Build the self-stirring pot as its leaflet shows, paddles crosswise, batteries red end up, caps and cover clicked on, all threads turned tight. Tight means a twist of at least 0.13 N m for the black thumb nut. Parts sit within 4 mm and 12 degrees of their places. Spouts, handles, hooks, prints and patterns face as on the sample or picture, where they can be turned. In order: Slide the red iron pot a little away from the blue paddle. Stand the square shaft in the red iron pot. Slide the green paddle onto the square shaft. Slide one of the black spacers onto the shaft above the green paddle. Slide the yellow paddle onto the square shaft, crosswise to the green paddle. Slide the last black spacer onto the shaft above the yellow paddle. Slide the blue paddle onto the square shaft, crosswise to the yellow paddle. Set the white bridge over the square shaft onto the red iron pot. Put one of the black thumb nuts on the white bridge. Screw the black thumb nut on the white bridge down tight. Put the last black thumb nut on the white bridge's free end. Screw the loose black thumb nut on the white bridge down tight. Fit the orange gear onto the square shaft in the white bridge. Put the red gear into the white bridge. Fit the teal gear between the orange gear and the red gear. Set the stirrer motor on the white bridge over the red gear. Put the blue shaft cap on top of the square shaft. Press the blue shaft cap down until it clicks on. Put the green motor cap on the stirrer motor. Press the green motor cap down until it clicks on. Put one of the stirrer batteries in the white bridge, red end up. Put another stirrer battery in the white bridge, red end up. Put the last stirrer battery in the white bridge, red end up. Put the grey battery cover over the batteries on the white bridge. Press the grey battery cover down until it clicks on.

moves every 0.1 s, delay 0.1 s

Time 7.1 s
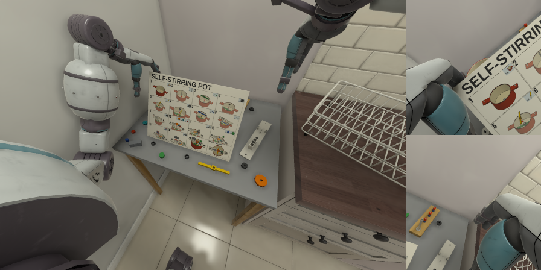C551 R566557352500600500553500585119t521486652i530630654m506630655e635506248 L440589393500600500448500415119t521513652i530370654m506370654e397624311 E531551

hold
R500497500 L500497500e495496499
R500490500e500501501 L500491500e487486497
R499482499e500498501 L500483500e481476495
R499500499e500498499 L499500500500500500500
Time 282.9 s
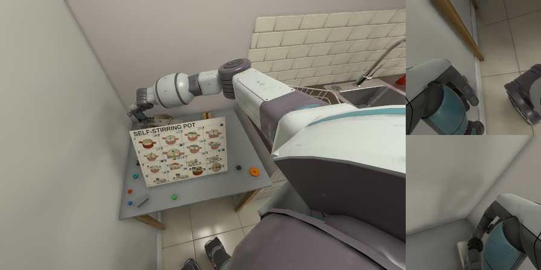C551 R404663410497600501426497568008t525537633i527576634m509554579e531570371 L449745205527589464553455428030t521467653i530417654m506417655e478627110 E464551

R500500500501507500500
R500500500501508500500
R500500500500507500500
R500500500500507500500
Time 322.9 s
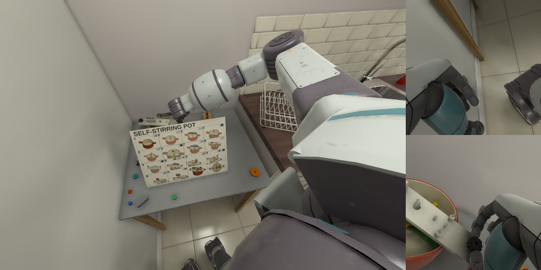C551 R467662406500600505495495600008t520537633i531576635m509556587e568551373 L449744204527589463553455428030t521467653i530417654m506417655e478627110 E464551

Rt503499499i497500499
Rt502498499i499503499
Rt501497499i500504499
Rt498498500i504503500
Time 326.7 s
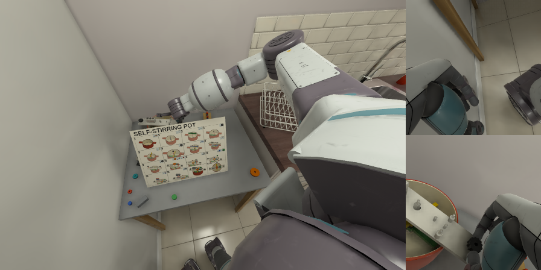C551 R467662406500600505495495600011t524534633i526577636m509555593e568551373 L449744204527589464553455428030t521467653i530417654m506417655e478627110 E464551

hold
Rt501505499i501496499m500500496
Rm500500496
Rt500504499m500500496
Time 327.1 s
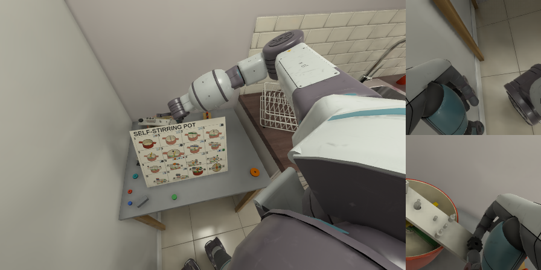C551 R467662406500600505495495600009t524536633i526577635m509554588e568551373 L449744204527589464553455428030t521467653i530417654m506417655e478627110 E464551

Rm500500496
Ri500496498m500500496
hold
Rm500500497
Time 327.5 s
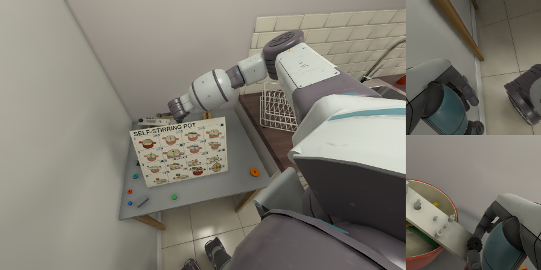C551 R467662406500600505495495600009t524536633i526577635m509554582e568551373 L449744204527589464553455428030t521467653i530417654m506417655e478627110 E464551

hold
Rm500501498
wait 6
Rt500502499i500499499m500500502
Rt500498500i500504500m500500503
Rt499498500i502504500m500500503
Rt494499500i507502500m500500503
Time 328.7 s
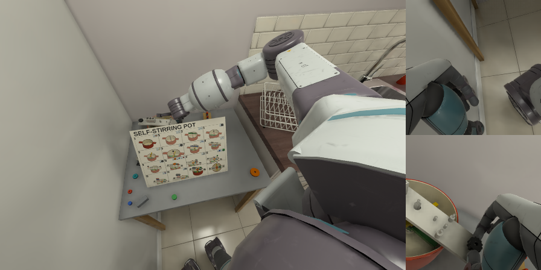C551 R467662406500600505495495600011t524535633i526578635m509555581e568551373 L449744204527589464553455428030t521467653i530417654m506417655e478627110 E464551

Rt488501500i511498500m500500503
Rt486504500i512495500
Rt490505500i507494500m500500502
Rt497506500i502494500
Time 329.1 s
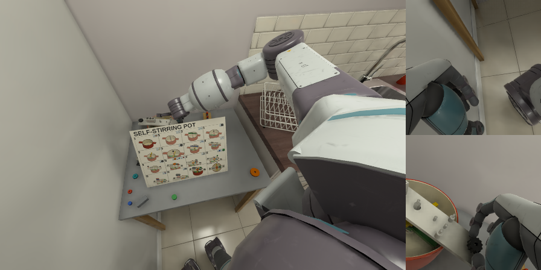C551 R467662406500600505495495600010t512536633i538578635m509555585e568551373 L449744204527589464553455428030t521467653i530417654m506417655e478627110 E464551

Rt503507499i498493498
Rt506507499i496493498m500500501
Rt505504499
Rt505503499i496496498m500500501
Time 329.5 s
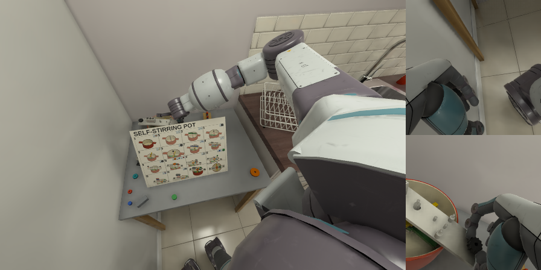C551 R467662406500600505495495600000t511542633i540572635m509555586e568551373 L449744204527589464553455428030t521467653i530417654m506417655e478627110 E464551

Rt505502499i495497498m500500501
Rt507501499i495497498
Rt508501499i494497498
Rt509502498i494497497
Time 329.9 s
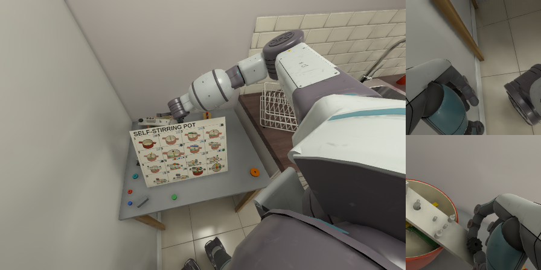C551 R467662406500600505495495600003t513540633i536573636m509555587e568551373 L449744204527589464553455428030t521467653i530417654m506417655e478627110 E464551

R500500499t509503498i494497497
Rt508504498i495496498
Rt506504498i497496498
Rt502499500i498501500m500500501
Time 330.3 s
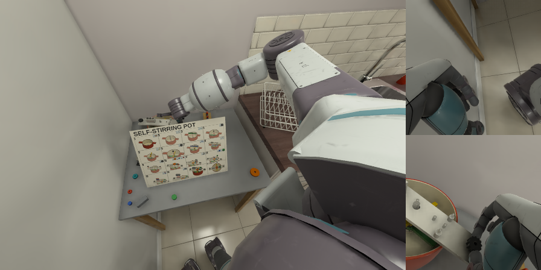C551 R467662406500600505495495600008t522537633i528576636m509555587e569551373 L449744204527589463553455428030t521467653i530417654m506417655e478627110 E464551

Rt502497500i500504500
Rt501497500i501505500
Rt496498500i504503500
Rt490500500i509499500
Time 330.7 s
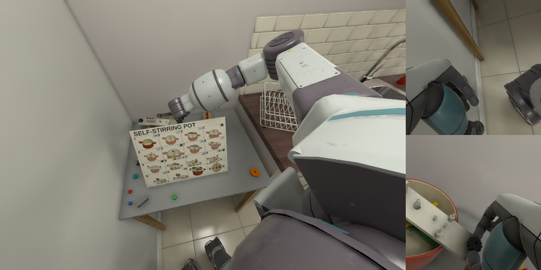C551 R467662406500600505495495600013t524534633i527580636m509555588e569551373 L449744204527589464553455428030t521467653i530417654m506417655e478627110 E464551

Rt486503500i512495500
Rt488505500i510494500
Rt495506499i505494499
Rt501507499i499493498
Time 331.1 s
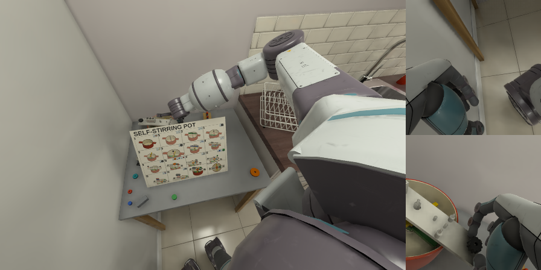C551 R467662406500600505495495600009t510536633i540577636m509555588e568551373 L449744204527589464553455428030t521467653i530417654m506417655e478627110 E464551

Rt505507499i496493498
Rt506505499i496494498
Ri496496499
Rt505502499i496496498
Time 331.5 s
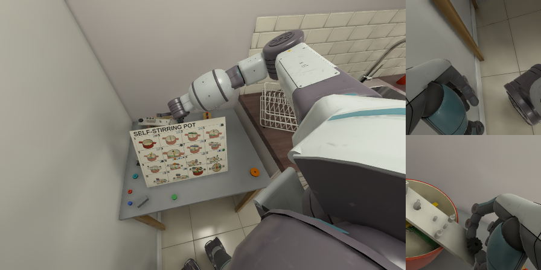C551 R467662406500600505495495600000t511543633i539572635m509555588e568551373 L449744204527589464553455428030t521467653i530417654m506417655e478627110 E464551

Rt506501499i495497498
Rt507501499i494497498
Rt508502499i494497498
Rt508502498i494497497
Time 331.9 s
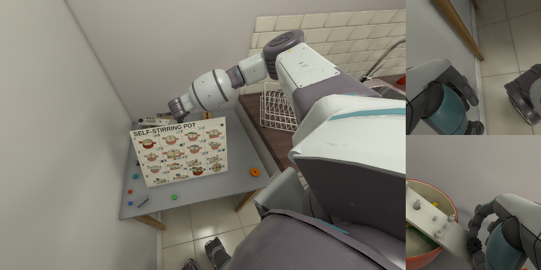C551 R467662406500600505495495600005t515540633i535574636m509555588e568551373 L449744204527589464553455428030t521467653i530417654m506417655e478627110 E464551

Rt508503498i495496497
Rt507504498i496496497
Rt503499500i497500500
Rt502498500i499503500
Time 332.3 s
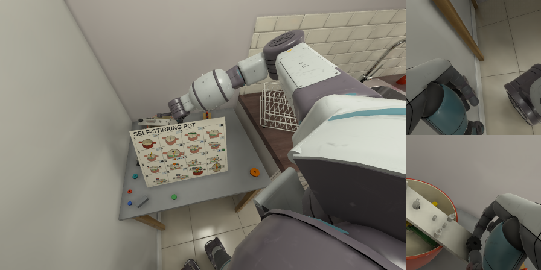C551 R467662406500600505495495600008t523537633i528576635m509555588e569551373 L449744204527589463553455428030t521467653i530417654m506417655e478627110 E464551

Rt501497500i500505500
Rt499498500i503503500
Rt493499500i508500500
Rt487502500i511497500
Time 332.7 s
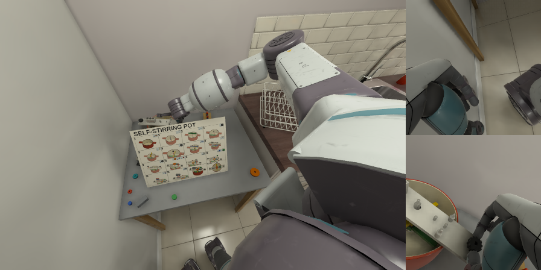C551 R467662406500600505495495600013t524534633i527581636m509555588e569551373 L449744204527589464553455428030t521467653i530417654m506417655e478627110 E464551

Rt486504500i511494500
Rt492505500i507494500
Rt499506500i502494499
Rt504507499i497493498
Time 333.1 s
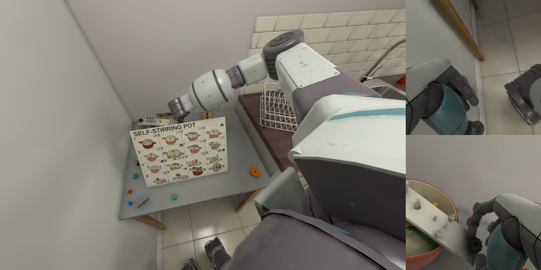C551 R467662406500600505495495600007t509538633i541575636m509555588e568551373 L449744204527589464553455428030t521467653i530417654m506417655e478627110 E464551

Rt505507499i495493498
Rt505504499
Rt505502499i496496498
Rt506502499i495497498
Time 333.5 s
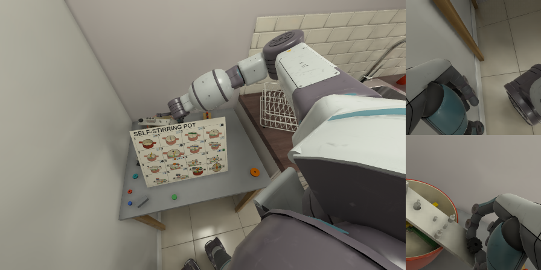C551 R467662406500600505495495600001t511542633i539572636m509555588e568551373 L449744204527589464553455428030t521467653i530417654m506417655e478627110 E464551

Rt506501498i494497497
Rt507502498i494497497
Rt508502498i494497497
Rt508503499i495496498
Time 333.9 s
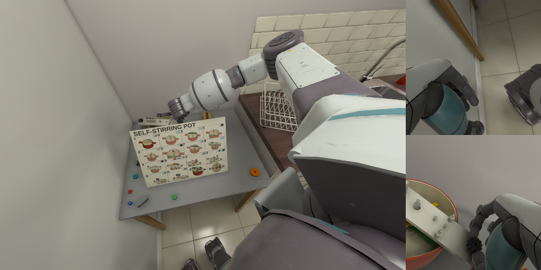C551 R467662406500600505495495600006t516539633i534575636m509555588e568551373 L449744204527589463553455428030t521467653i530417654m506417655e478627110 E464551

Rt507504499i495496498
Rt506504498
Rt502499499i498502499
Rt501497499i500505499
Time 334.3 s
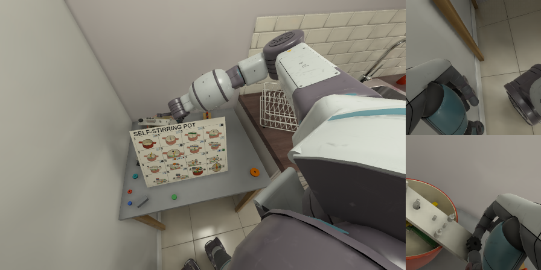C551 R467662406500600505495495600009t523537634i526577636m509555588e569551373 L449744204527589464553455428030t521467653i530417654m506417655e478627110 E464551

Rt499497500i501504500
Rt495499500i505502500
Rt489501500i510498500
Rt487504500i513495500
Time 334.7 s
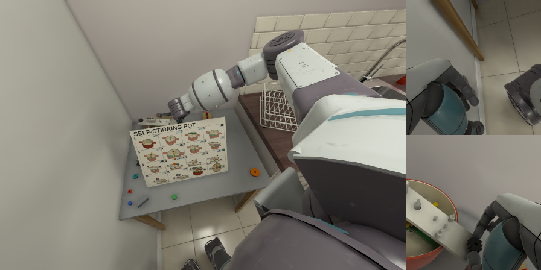C551 R467662406500600505495495600014t522534633i528581635m509555588e569551373 L449744204527589464553455428030t521467653i530417654m506417655e478627110 E464551

Rt489505500i509494500
Rt496506500i503494500
Rt502507500i498493499
Rt505507499i496493498
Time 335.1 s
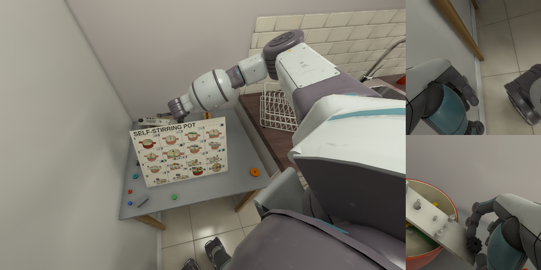C551 R467662406500600505495495600006t508539633i541575635m509555588e568551373 L449744204527589464553455428030t521467653i530417654m506417655e478627110 E464551

Rt505504499i496494498
Rt505502499
Rt506502499i496496498
Rt507501499i495497498
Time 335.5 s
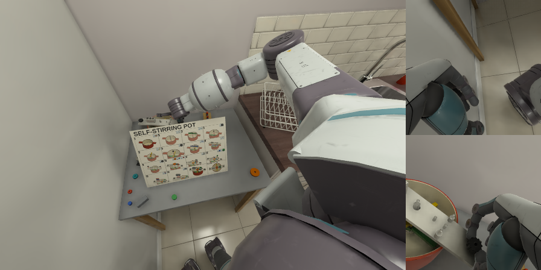C551 R467662406500600505495495600001t512542633i539572636m509555588e568551373 L449744204527589463553455428030t521467653i530417654m506417655e478627110 E464551

Rt507501499i494497498
Rt508502498i494497497
Rt508502498i494497497
Rt508503498i495496497
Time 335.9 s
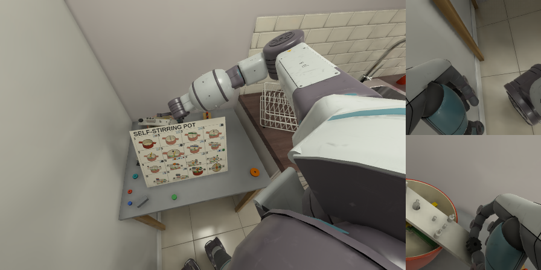C551 R467662406500600505495495600006t517539633i533575636m509555588e569551373 L449744204527589463553455428030t521467653i530417654m506417655e478627110 E464551

Rt507504498i496496498
Rt503498500i497501500
Rt502498500i499503500
Rt501497500i500504500
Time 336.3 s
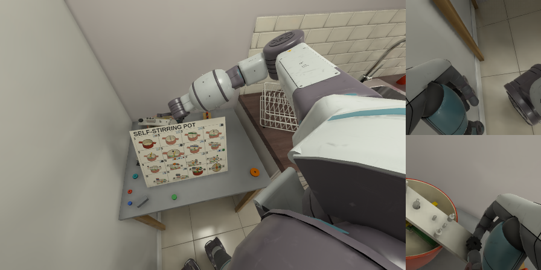C551 R467662406500600505495495600009t523536633i526577636m509555588e569551373 L449744204527589464553455428030t521467653i530417654m506417655e478627110 E464551

Rt498498500i504503500
Rt492500500i509500500
Rt486502500i512496500
Rt487505500i511494500
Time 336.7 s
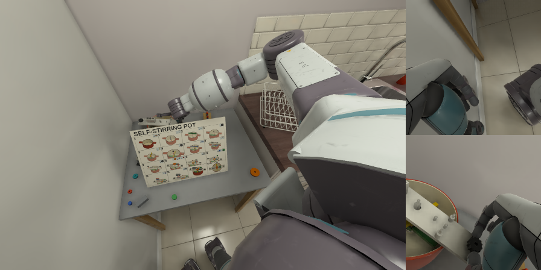C551 R467662406500600505495495600014t521534633i531581636m509555588e569551373 L449744204527589464553455428030t521467653i530417654m506417655e478627110 E464551

Rt493505499i506494499
Rt500506499i500494498
Rt504507499i496493498
Rt505507499i495493498
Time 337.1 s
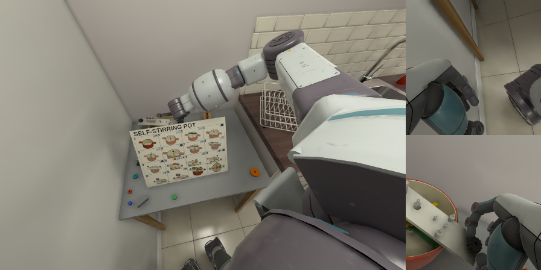C551 R467662406500600505495495600004t509540633i541574635m509555588e568551373 L449744204527589464553455428030t521467653i530417654m506417655e478627110 E464551

Rt505504500i496495499
Rt505502499i496496498
Rt506502499i495497498
Rt507501499i494497498
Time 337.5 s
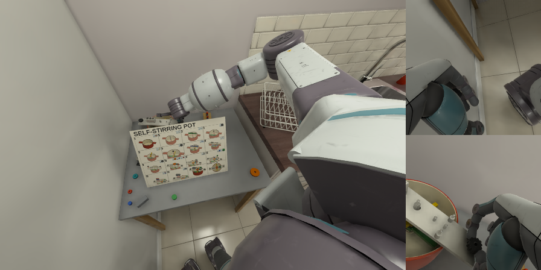C551 R467662406500600505495495600002t512542633i538572636m509555588e568551373 L449744204527589464553455428030t521467653i530417654m506417655e478627110 E464551

Rt508502499i494497498
Rt508502498i494497497
Rt508503498i495496497
Rt507504498i496496498
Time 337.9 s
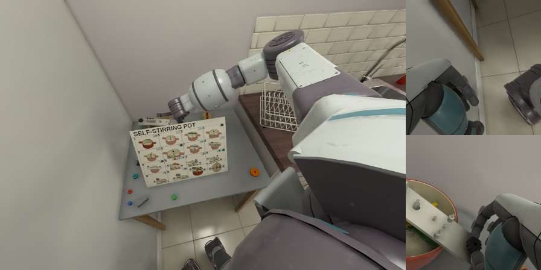C551 R467662406500600505495495600007t518538633i531576636m509555588e569551373 L449744204527589463553455428030t521467653i530417654m506417655e478627110 E464551

Rt506504498
Rt502498500i499502500
Rt501497500i500505500
Rt499497500i502504500
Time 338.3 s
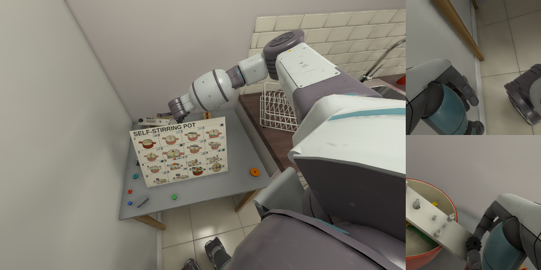C551 R467662406500600505495495600009t524536633i526577636m509555588e569551373 L449744204527589464553455428030t521467653i530417654m506417655e478627110 E464551

Rt494499500i506502500
Rt488501500i511498500
Rt486504500i512494500
Rt491505500
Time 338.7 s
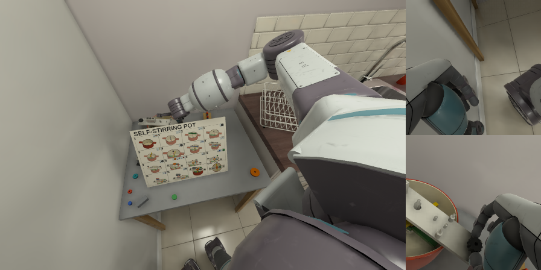C551 R467662406500600505495495600013t517534633i533580636m509555588e569551373 L449744204527589464553455428030t521467653i530417654m506417655e478627110 E464551

Rt497506500i502494499
Rt503507499i497493498
Rt505507499i495492498
Rt505504499i496495498
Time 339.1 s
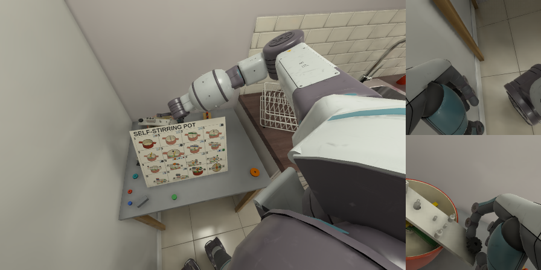C551 R467662406500600505495495600002t510541633i540573635m509555588e568551373 L449744204527589464553455428030t521467653i530417654m506417655e478627110 E464551

Rt505502499
Rt506502499i496497498
Rt507501499i495497498
Rt507501499i494497498
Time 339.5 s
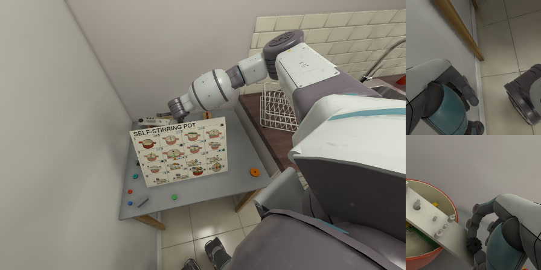C551 R467662406500600505495495600002t513541633i538573636m509555588e568551373 L449744204527589464553455428030t521467653i530417654m506417655e478627110 E464551

Rt508502498i494497497
Rt508503498i494497497
Rt508504498i495496497
hold
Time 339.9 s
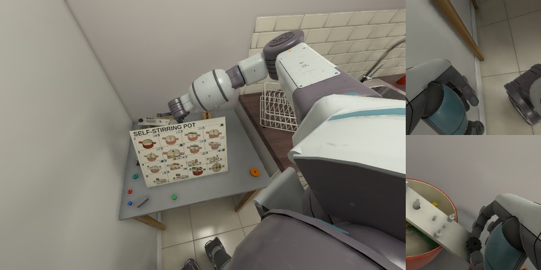C551 R467662406500600505495495600007t520538633i530576636m509555588e569551373 L449744204527589463553455428030t521467653i530417654m506417655e478627110 E464551

Rt502498500i498501500
Rt501497500i499504500
Rt501497500i501505500
Rt497498500i505503500
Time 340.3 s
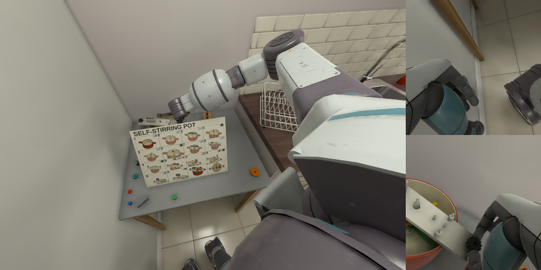C551 R467662406500600505495495600011t523535633i526578635m509555588e569551373 L449744204527589464553455428030t521467653i530417654m506417655e478627110 E464551

Rt491500500i510499500
Rt486503500i512495500
Rt488505500i510494500
Rt494506500i504494500
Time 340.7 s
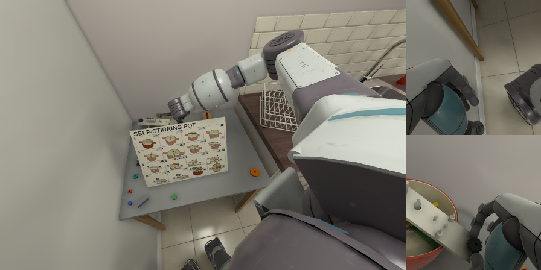C551 R467662406500600505495495600012t515535633i537579636m509555588e568551373 L449744204527589464553455428030t521467653i530417654m506417655e478627110 E464551

Rt501507500i499493499
Rt505508499i496493498
Rt506505499i496494498
Ri496495498
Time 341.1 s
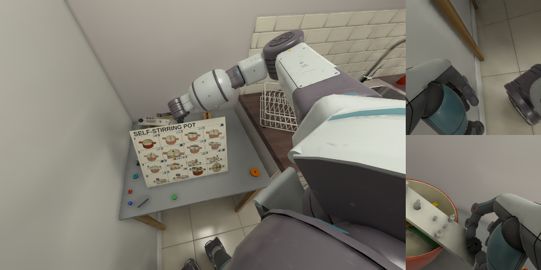C551 R467662406500600505495495600001t511543633i540572635m509555588e568551373 L449744204527589464553455428030t521467653i530417654m506417655e478627110 E464551

Rt505502499i495496498
Rt506501499i495497498
Rt507501498i494497497
Rt508502498i494497497
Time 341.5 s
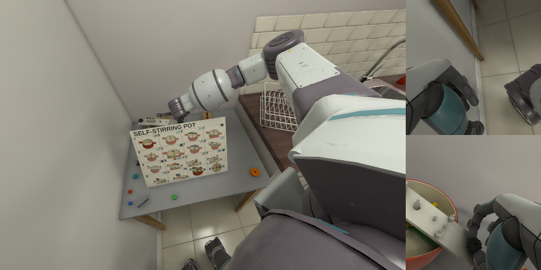C551 R467662406500600505495495600003t513541633i537574636m509555588e568551373 L449744204527589464553455428030t521467653i530417654m506417655e478627110 E464551

Rt508502498i494497497
Rt508503499i495496498
Rt507504498i496495498
Rt503499500i497500500
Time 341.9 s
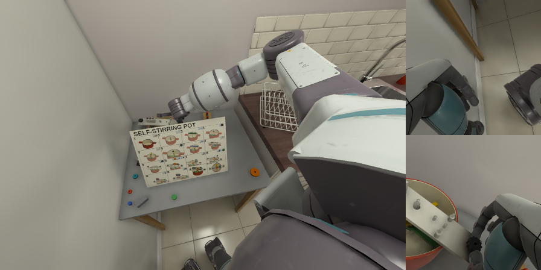C551 R467662406500600505495495600008t521537633i529577636m509555588e569551373 L449744204527589464553455428030t521467653i530417654m506417655e478627110 E464551

Rt502498500i499503500
Rt501497499i500505499
Rt499498499i503503499
Rt493500500i508500500
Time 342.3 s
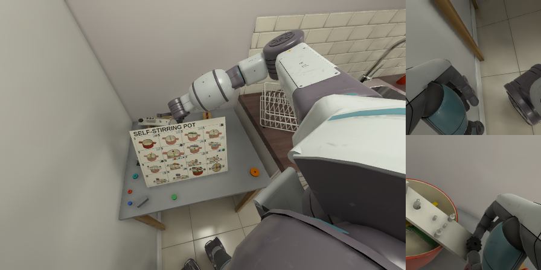C551 R467662406500600505495495600012t524535633i526580636m509555588e569551373 L449744204527589464553455428030t521467653i530417654m506417655e478627110 E464551

Rt487502500i512496500
Rt486504500i511494500
Rt491505500i506494500
Rt499506500i501494499
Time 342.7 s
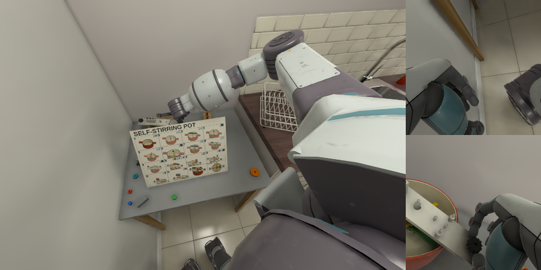C551 R467662406500600505495495600010t511536633i539577635m509555588e568551373 L449744204527589464553455428030t521467653i530417654m506417655e478627110 E464551

Rt504507499i497493498
Rt505507499i495493498
Rt505504500i496495499
Rt505502499i496496498
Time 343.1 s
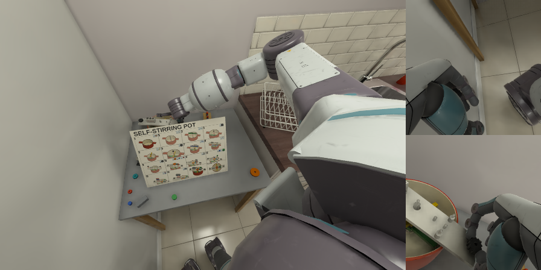C551 R467662406500600505495495600001t511542633i539572635m509555588e568551373 L449744204527589464553455428030t521467653i530417654m506417655e478627110 E464551

Rt506502499i496497498
Rt507501499i495497498
Rt508501498i494497497
Rt508502498i493497497
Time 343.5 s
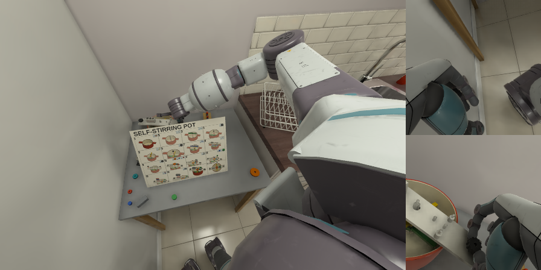C551 R467662406500600505495495600004t514540633i536574636m509555588e568551373 L449744204527589463553455428030t521467653i530417654m506417655e478627110 E464551

Rt508503498i494497497
Rt507504499i495496498
Rt506504498
Rt503498500i499501500
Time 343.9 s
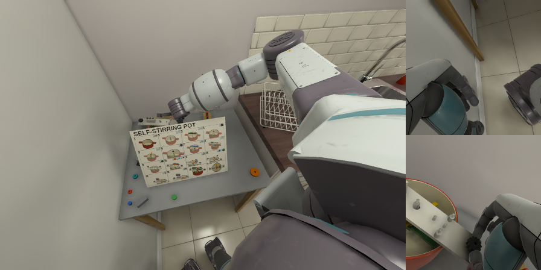C551 R467662406500600505495495600008t521537633i527577635m509555588e569551373 L449744204527589464553455428030t521467653i530417654m506417655e478627110 E464551

Rt501497500i500504500
Ri501504500
Rt495499500i505502500
Rt489501500i510498500
